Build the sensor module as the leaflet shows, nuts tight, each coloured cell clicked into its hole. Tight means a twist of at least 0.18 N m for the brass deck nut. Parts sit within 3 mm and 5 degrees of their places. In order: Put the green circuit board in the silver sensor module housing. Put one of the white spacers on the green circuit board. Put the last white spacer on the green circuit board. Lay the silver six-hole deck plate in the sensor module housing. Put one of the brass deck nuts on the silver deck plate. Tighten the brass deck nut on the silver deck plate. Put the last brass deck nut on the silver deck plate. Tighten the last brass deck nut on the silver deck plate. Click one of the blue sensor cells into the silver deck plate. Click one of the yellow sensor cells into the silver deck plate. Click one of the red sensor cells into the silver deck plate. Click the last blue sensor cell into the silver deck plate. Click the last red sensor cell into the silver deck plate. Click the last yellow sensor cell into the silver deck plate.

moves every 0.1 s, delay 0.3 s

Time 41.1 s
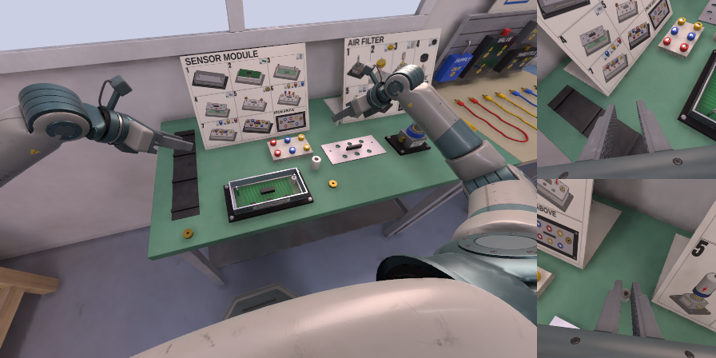C553 R566617413465578552583500556015e635594313 L441598355537575554583499444034e351575270

R446490451500481500500
R446490451500481500500
R447490451499481501500
R447490451499480501500
R447490451499480500500
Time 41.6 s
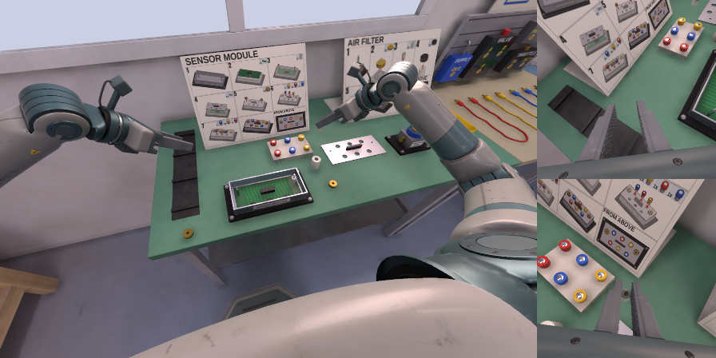C553 R542611392452578540563499577015e632596316 L441598355537575554583499444034e351575271

R447490451500481500500
R447490451500481500500
R448490451500481501500
R448490451499481501500
R449490451499481500500
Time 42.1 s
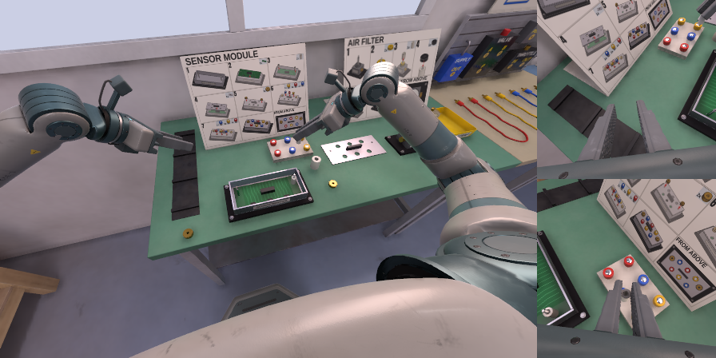C553 R522607374443578526542500591015e624598322 L441598355537575554583500444034e351575271

R449490450500481500500
R449490450500481500500
R450491451500481500500e445507524
R451492453500482500500
R456497457500484500500
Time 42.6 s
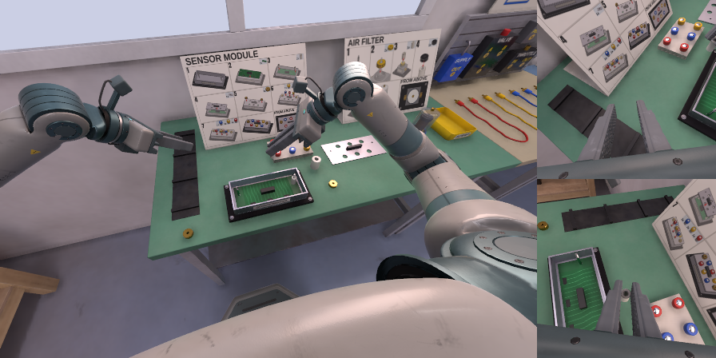C553 R499604353438578509515500599015e607601333 L441598355537575554583499444034e351575271

R463502463500486501500
R475509474499489501500
R486513484499493501500
R495511493500496500500
hold
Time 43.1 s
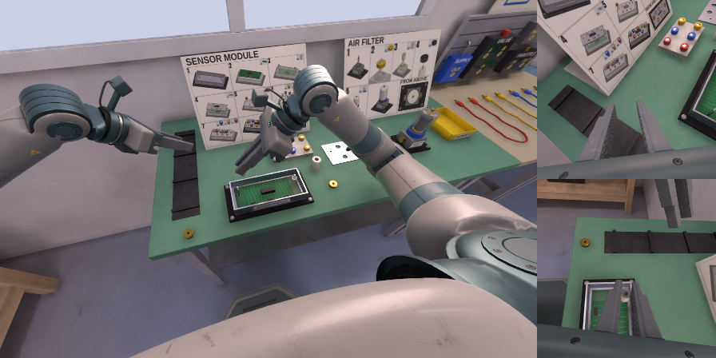C553 R478602332438578492487500599015e583605342 L441599355537575554583499444034e352575270

hold
hold
hold
hold
hold
hold
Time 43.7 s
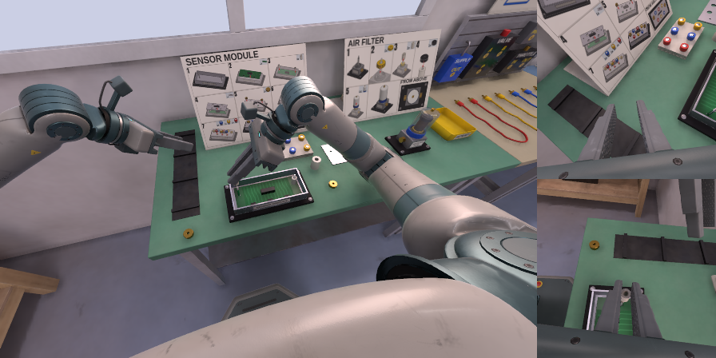C553 R476606330439578489482500598015e582607341 L441599355537575554583499444034e351575270

hold
R502502499499500500500
R503504498
R503507498499500501500
R502507498
R501508499
R501509499
R500513499
R500517499
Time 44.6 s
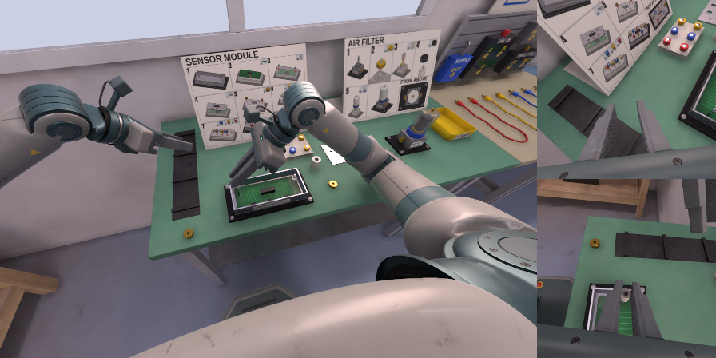C553 R476609329438578488482501598015e584609339 L441599355537575554583499444034e351575270

R501521499
R501522499
R501519499
R502518499
L504499500500500501500
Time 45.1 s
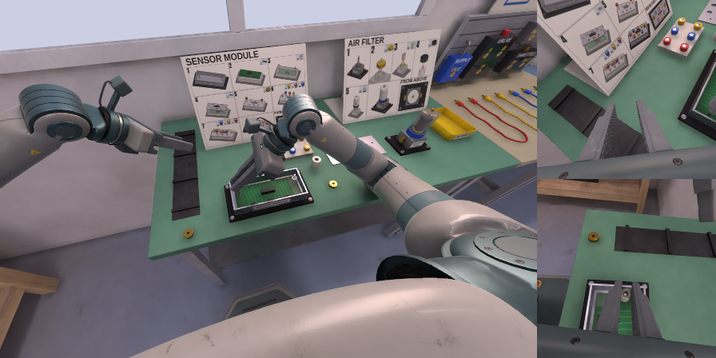C553 R476616330438578488482500598015e587613336 L441599355537575555583499444034e352575271

R504499501500500501500 L504499501 B500500500
hold
L503499501500500500500
L504498501
R503501500
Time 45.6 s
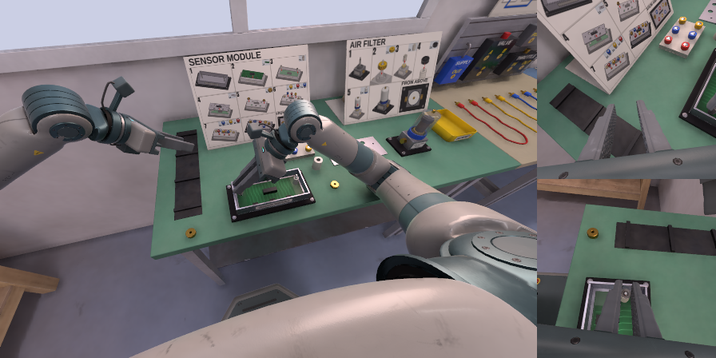C553 R478618330439578489482500598015e590614335 L442599356537575555583500444034e353575272

R503500500
Re501495504
Re504490506
Re497500501
hold
hold
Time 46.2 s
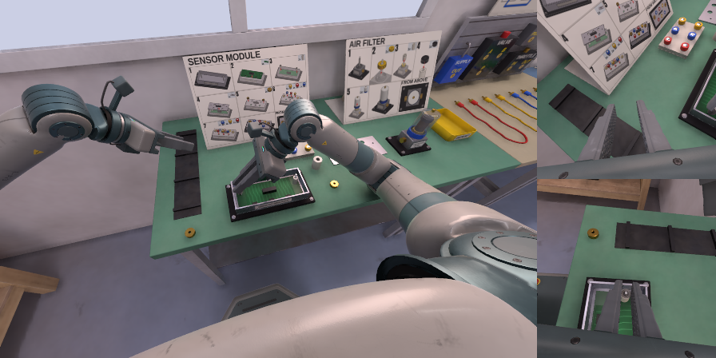C553 R477617330437577488482500598015e589613335 L441599356537575554583499444034e352575271

Re504492504
Re513478511
R502499501e520465516
Re522460516
Re520459515
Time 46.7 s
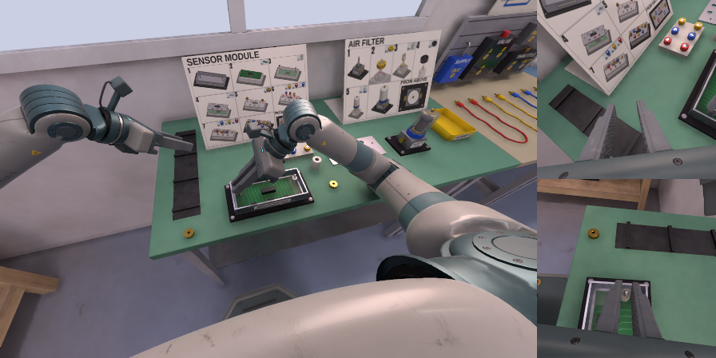C553 R477617330438578488482500598015e589611336 L441599356537575555583499444034e352575271

Re519459514
Re516460513 L500500499
Re514461512
Re512459512
Re509466509
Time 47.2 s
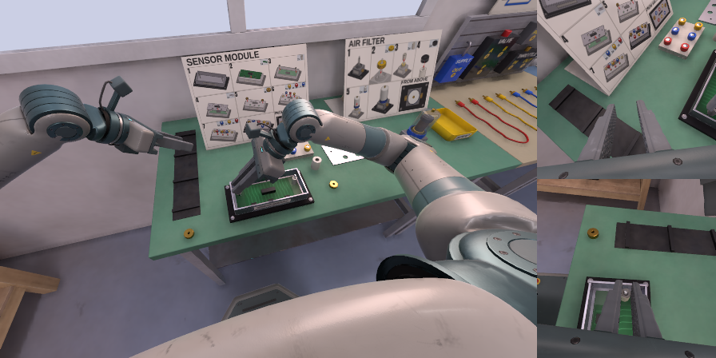C553 R477617329438578488482500598015e596597342 L441599355537575555583500444034e351575270

hold
hold
hold
hold
R501503500
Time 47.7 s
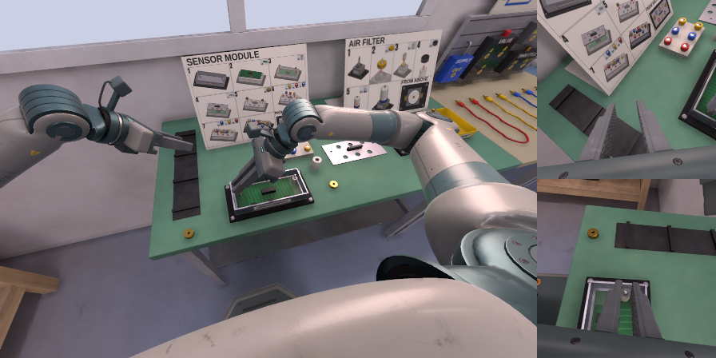C553 R477617330438578488482500598015e601582346 L441599355537575555583500444034e351575270

R501506500
R501508500
R501508500
hold
R501503500
hold
